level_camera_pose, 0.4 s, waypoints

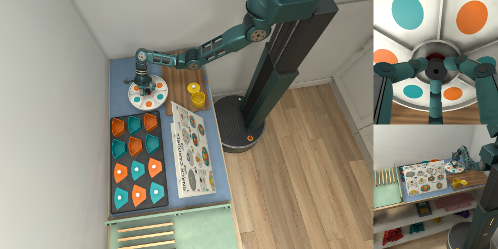R -304 1062 648, 0 100 0, 34 0 94, 26, tips 0 -21 152, 19 11 152, -19 11 152. Base. Camera 1117, -6 93 37, 100 6 0
R424765412500600500534500594026t500500500i500500500m500500500 B500500500

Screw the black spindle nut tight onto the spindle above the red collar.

R424765412500600500593500538012t500518491i475486485m525486484
